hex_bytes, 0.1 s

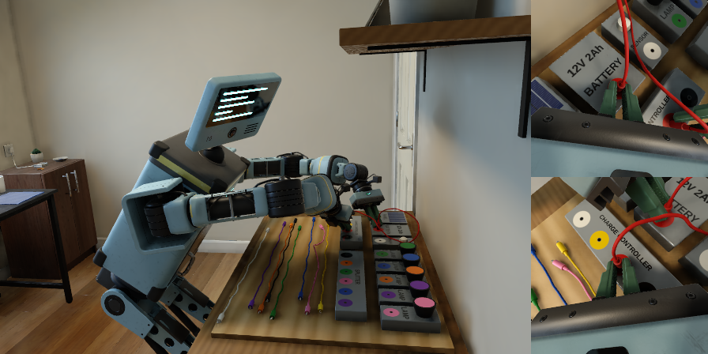R 250 568 1450, 43 75 51, 77 -1 -64, 11. L 362 567 1461, 23 74 -63, -94 0 -34, 11. Base. Camera 631, -1 25 97, 100 6 0

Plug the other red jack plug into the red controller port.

800800800800800800C37800800800809807808C47800800800
